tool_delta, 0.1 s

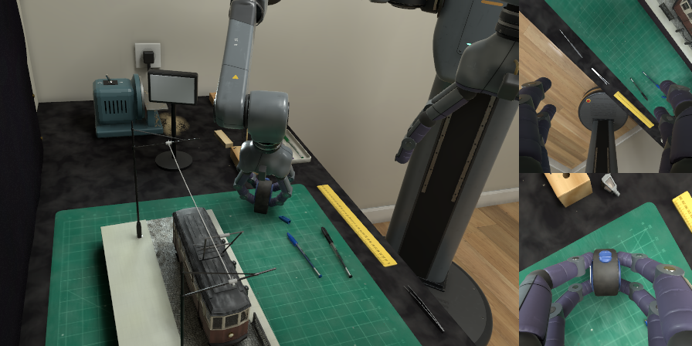R 63 580 861, 6 93 37, 99 0 -15, 25, tips 22 -22 175, 22 22 175, -22 22 175, -22 -22 175. L 322 285 531, 0 100 0, -90 0 44, 151, tips 22 88 176, 22 -88 176, -22 -88 176, -22 88 176. Camera 625, 5 52 85, 100 -9 0

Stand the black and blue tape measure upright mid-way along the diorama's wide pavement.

R502500495500500500485t500532484i500454473m500455475r500544475 L500500500
